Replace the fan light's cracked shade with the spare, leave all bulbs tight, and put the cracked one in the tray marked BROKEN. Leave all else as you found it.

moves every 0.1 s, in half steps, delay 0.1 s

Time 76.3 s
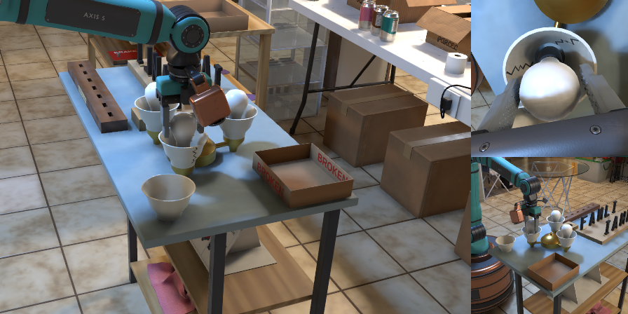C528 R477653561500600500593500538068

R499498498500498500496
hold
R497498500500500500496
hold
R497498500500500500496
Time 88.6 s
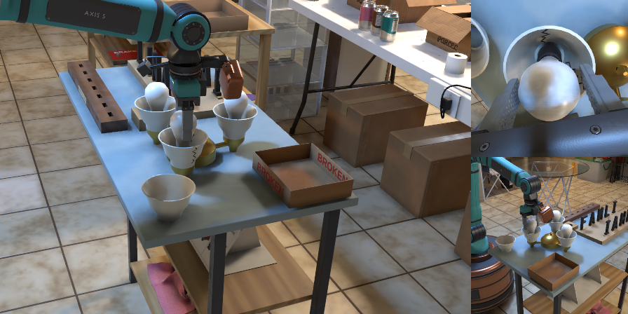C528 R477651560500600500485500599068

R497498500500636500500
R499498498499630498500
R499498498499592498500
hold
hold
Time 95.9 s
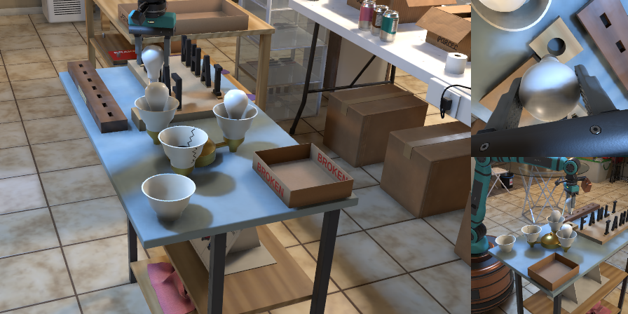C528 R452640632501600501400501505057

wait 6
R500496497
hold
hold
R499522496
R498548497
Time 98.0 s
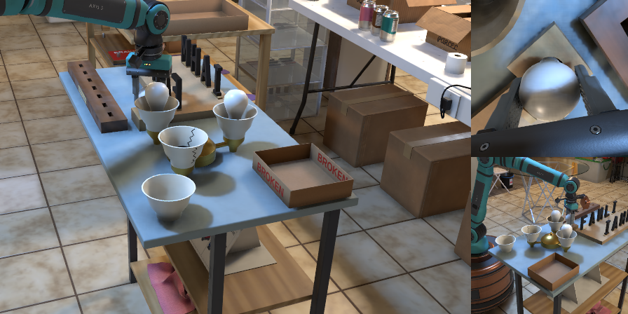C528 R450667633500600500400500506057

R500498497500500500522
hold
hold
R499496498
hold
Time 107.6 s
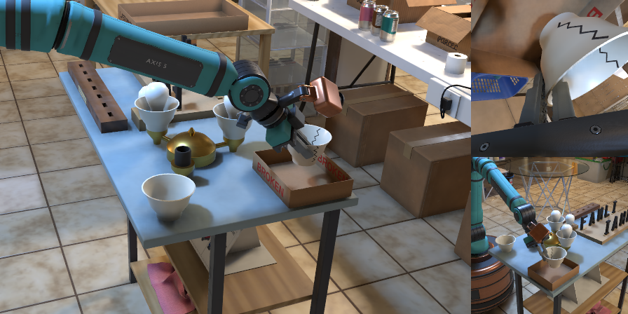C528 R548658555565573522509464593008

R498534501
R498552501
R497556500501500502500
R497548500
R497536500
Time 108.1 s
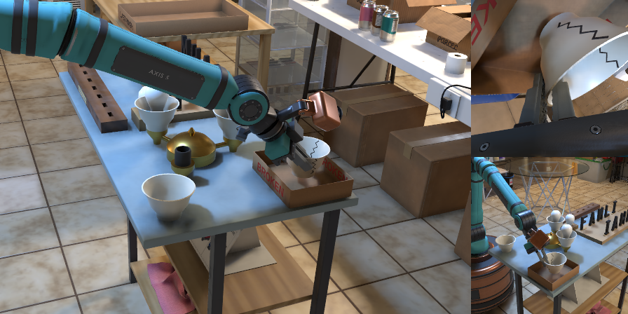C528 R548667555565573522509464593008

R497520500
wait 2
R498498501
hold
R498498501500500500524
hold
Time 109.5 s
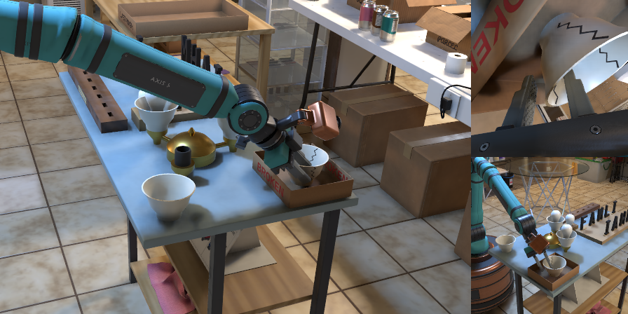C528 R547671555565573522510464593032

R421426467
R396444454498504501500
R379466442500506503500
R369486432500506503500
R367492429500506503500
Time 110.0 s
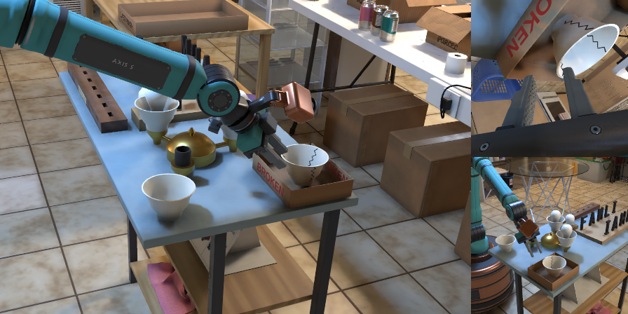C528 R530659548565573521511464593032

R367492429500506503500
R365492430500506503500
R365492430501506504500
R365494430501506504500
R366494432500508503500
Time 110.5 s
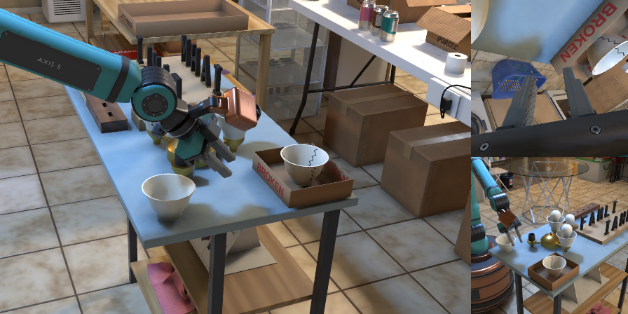C528 R501657532565574518516464592032

R368494430500508503500
R372496432
R381502438500506503500
R408512453
R437520468500504503500
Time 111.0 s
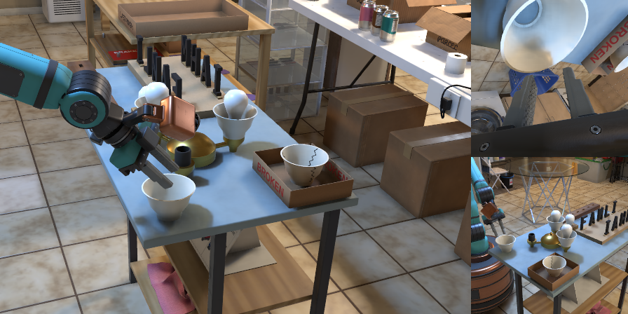C528 R473657517564575516521463591032

R469518483
hold
R496500498498500501500
hold
hold
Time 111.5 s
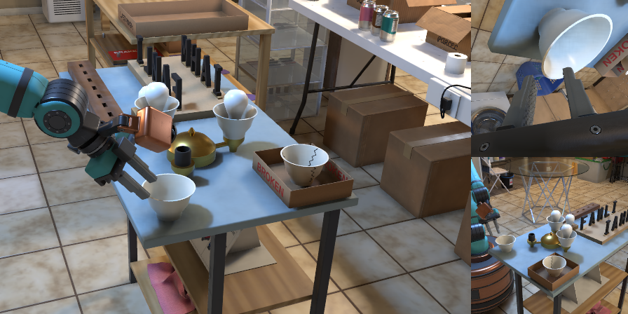C528 R465660513564576514523464590032

R507514499
R517532502
R526548505
R531552507
R531546507
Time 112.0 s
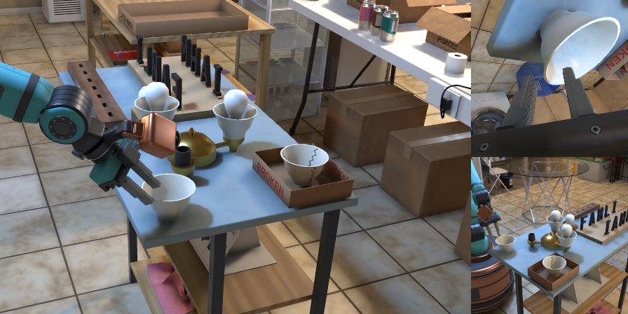C528 R467664514563576514523464591032

R528536506
R518520504
hold
R500500500
R499498498500500500494
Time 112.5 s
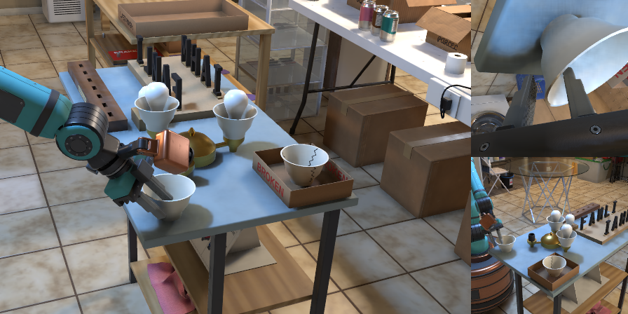C528 R473672515563576514523464591032

hold
R499498498500500500494
hold
R497498500500500500494
hold
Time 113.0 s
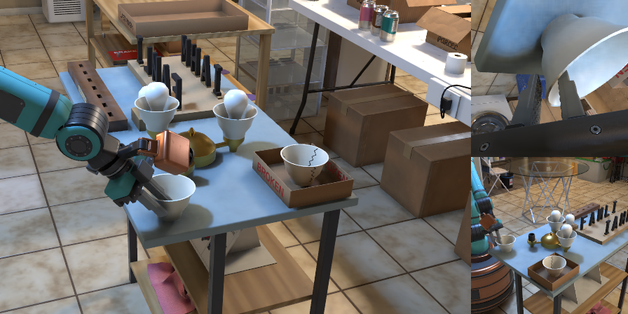C528 R473672515563576514523464591020

R498498501500500500495
hold
R498496501502500499497
hold
R499492498
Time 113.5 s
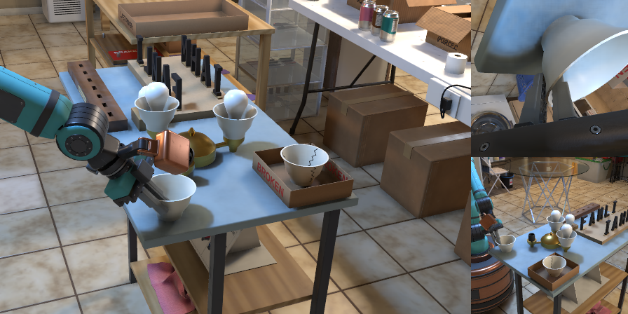C528 R472672515563576514523464591008

R499470498
R499446498
R497430500
R497432500
R497452500
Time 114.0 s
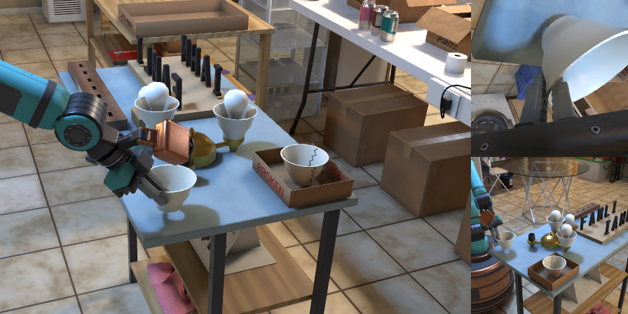C528 R472665515564576514523464590007

hold
hold
hold
R502488526500496500500
R510476555500490500500
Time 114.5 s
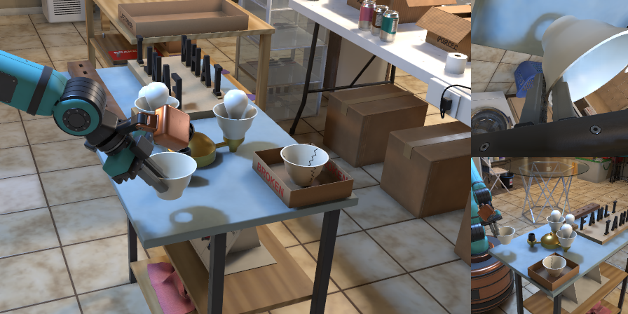C528 R472659515563576514523464590007

R518460595500484500500
R522448620500480500500
R524444636500476500500
R522448637502476499500
R520466614502480499500
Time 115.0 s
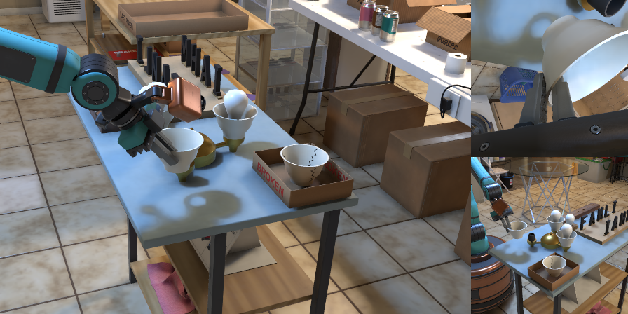C528 R476652534561576521513465593007

R512488581502486499500
R506500544502492499500
hold
R498498504
hold
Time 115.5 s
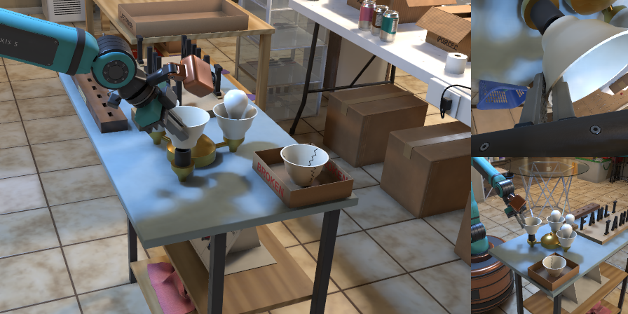C528 R479649551559576527503465593007

hold
R497508500500500500500
R496518498498500501500
R496526498
R496526498
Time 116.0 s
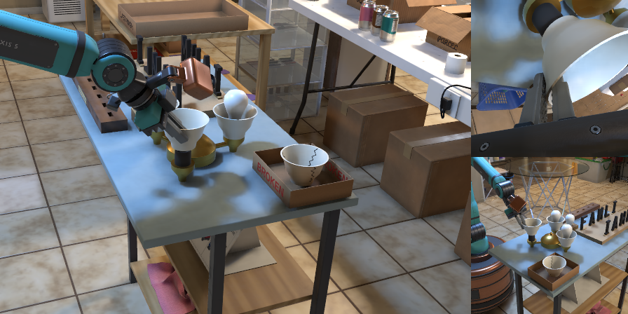C528 R479651551559576527503465594007

R497530500
R497538500
R499540498
R499534498
R499520498
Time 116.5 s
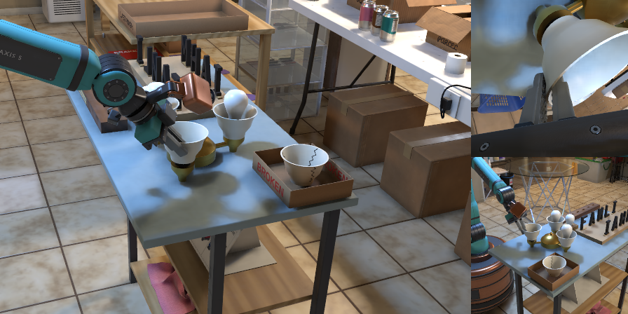C528 R479659551559576526503465594007

hold
hold
R497498500
hold
R497498500500500500525
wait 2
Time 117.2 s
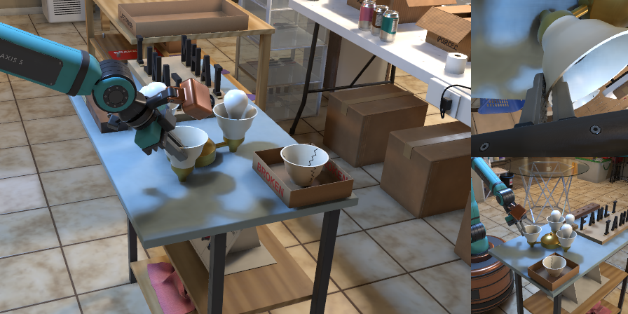C528 R479661551559576526503465594011

hold
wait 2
R488478494
R474454490
R461418482
R455396484497496500500
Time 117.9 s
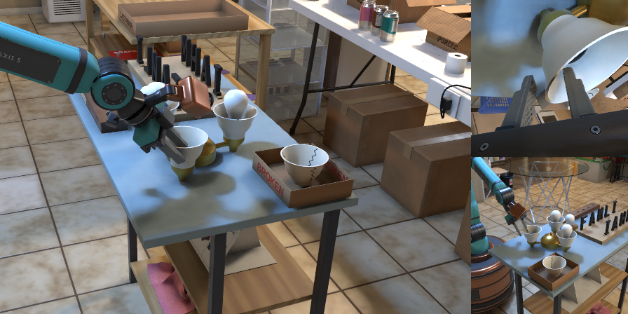C528 R477658550559577526503465594032

R463390514486478495500
R471400550471458492500
R475430588457434487500
R475458608449420484500
R472478618447412480500
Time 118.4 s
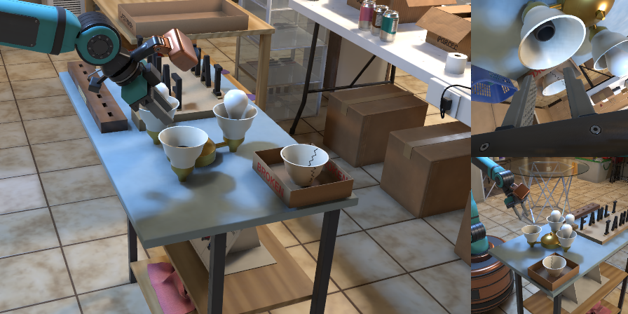C528 R470638555556578527482479596032

R472486620447408480503
R471488619448406482500
R471490619448406485505
R471490616447406488500
R473490615447406490508
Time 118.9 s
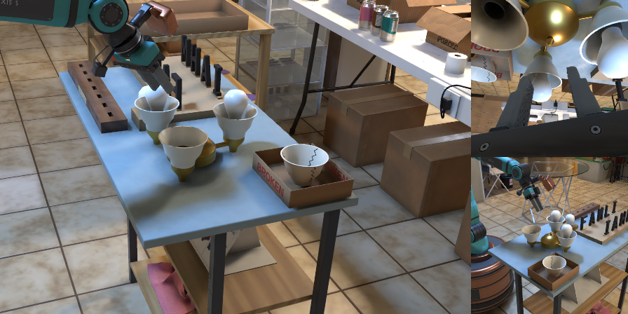C528 R464634581547583530425520563040

R470490612448406495500
R470490609449404499509
R469492607449404506500
R470492604450404511510
R470494604454404515500
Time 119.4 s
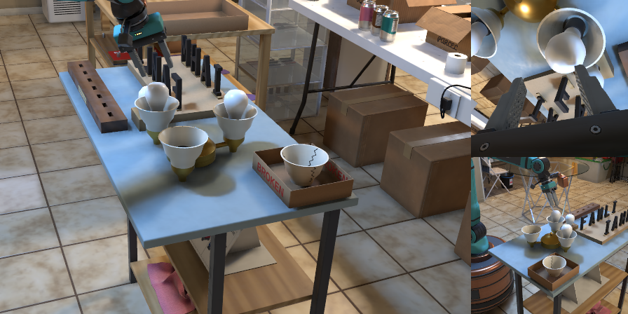C528 R458632605531592523407535488057

R470496602456402519510
R470512599462404522500
R473532592468408524500
R477562571479428522500
R484584545487452515500
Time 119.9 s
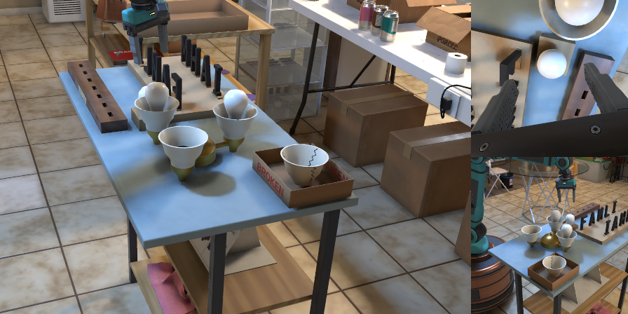C528 R452633627508600505439509421077

R490584520493476508500
R495570506498490504503
R498540501
hold
hold
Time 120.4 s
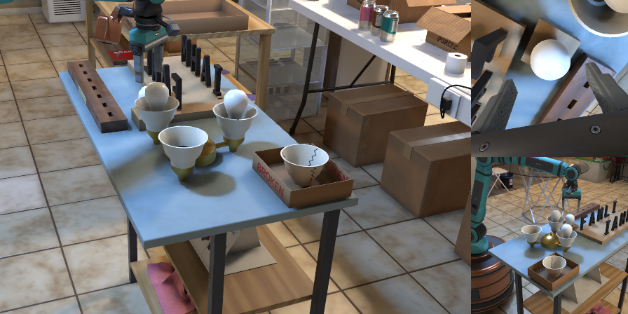C528 R450649634500600500458500409080

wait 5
R499496496
hold
hold
hold
R499520496
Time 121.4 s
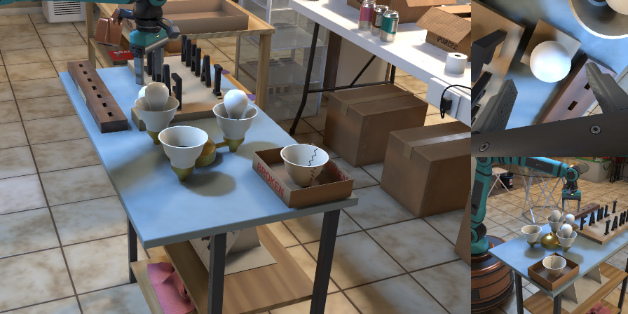C528 R450650633500600500458500409080

R501544494
R501566494
R499572496
R499568496
R498556497
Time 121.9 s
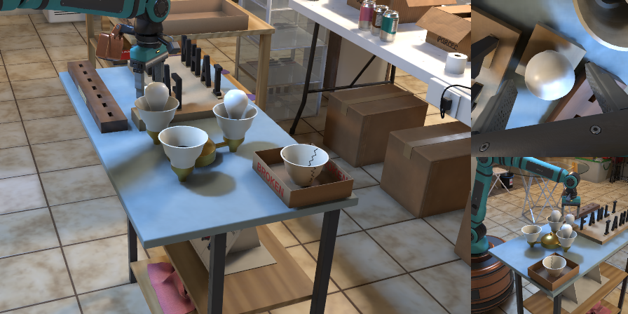C528 R450661633500600500458500409080

R498534497
R499514498500500500500
hold
R500498497500500500496
hold
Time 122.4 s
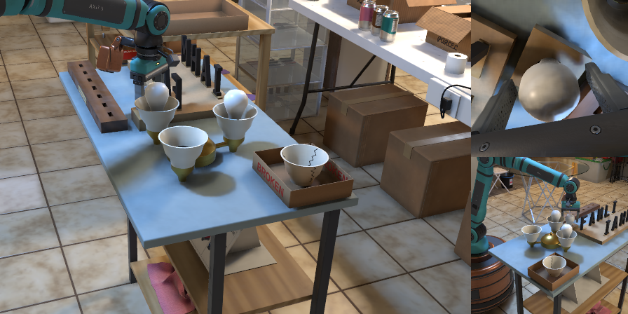C528 R450668633500600500458500409080

R499496498500500500496
hold
R499496498500500500496
hold
R499496496500500500496
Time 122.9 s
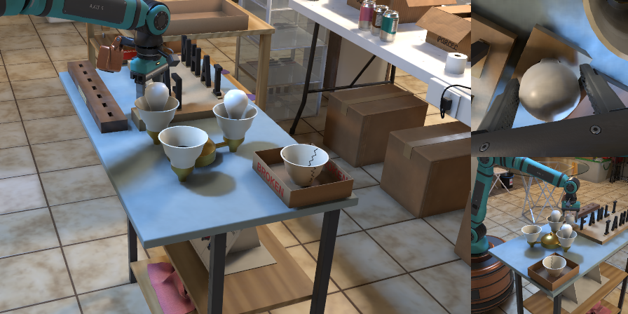C528 R450667633500600500458500409068

hold
R499496498500500500496
R499498498
R499498498500500500496
hold
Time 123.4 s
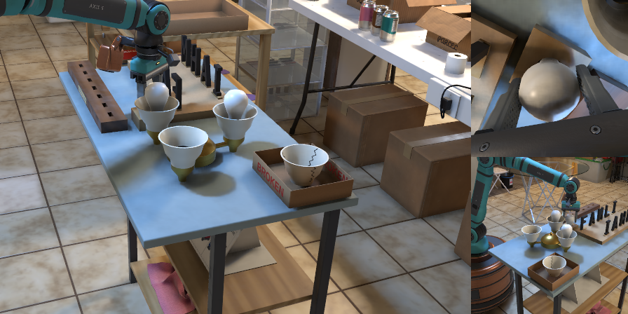C528 R450667633500600500458500409058

R499498498500500500496
hold
R499494498500500500496
R500480497
R500460497
R500440497
R499428498
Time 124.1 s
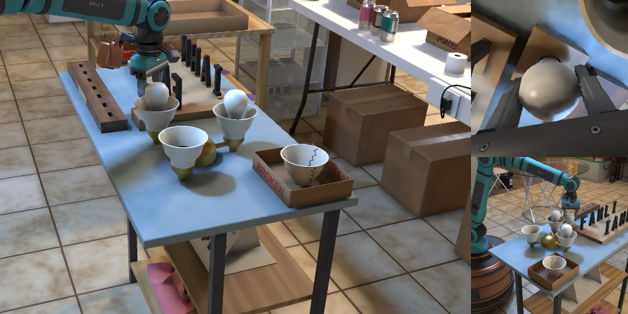C528 R450664633500600499458499409058

R498434497
R499446498
R499468498
hold
hold
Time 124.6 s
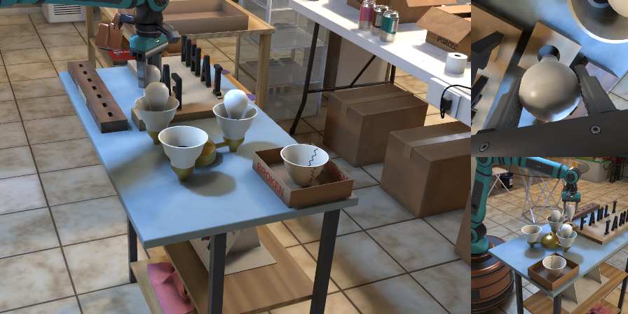C528 R450653633500600500458499409058

hold
R500472497
R499442496502500499500
R503402490505498496500
R507380482511496489500
R524388459527488469500
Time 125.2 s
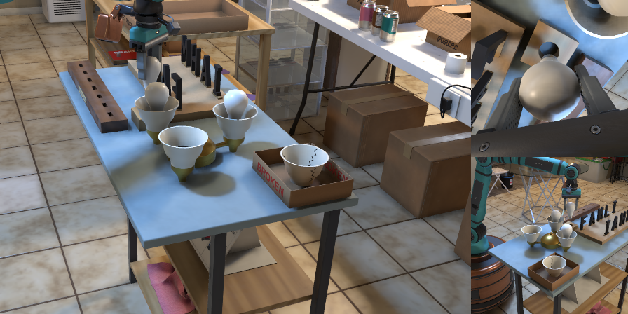C528 R450645633500600500458500409058

R540410431542480447500
R557446403551472428500
R562470384550468421500
R565490371532468427500
R562500361512470440500
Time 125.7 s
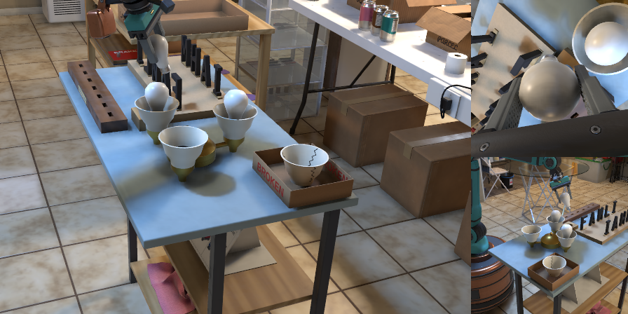C528 R459628618534589530480538410058

R559506354488472461500
R555512349469472483500
R548516346451472512500
R541518347439470539500
R533520356436470557500
